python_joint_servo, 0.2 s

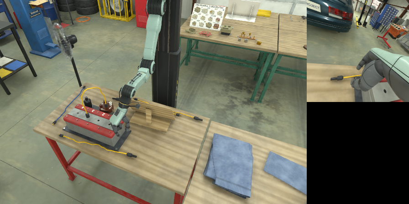R joints -6 28 75 -10 -69 38, 767 68 179, 4 21 -98, 89 -45 -6, 23, tips 20 27 149, 20 86 150, 8 52 90, -13 48 80. Torso joints 825. Base. Camera 1439 591 1186, -67 -31 -67, -41 91 -2
arm.servo_j([-0.103, 0.483, 1.311, -0.173, -1.206, 0.660])
arm.gripper.move(0.023)
arm.move_thumb(0.020, 0.027, 0.149)
arm.move_index(0.020, 0.086, 0.150)
arm.move_middle(0.008, 0.052, 0.090)
arm.move_ring(-0.013, 0.048, 0.080)
torso.move(0.825)
base.move(0.000, 0.000, 0.000)

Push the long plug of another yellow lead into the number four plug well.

arm.servo_j([-0.095, 0.578, 1.111, -0.065, -1.099, 0.434])
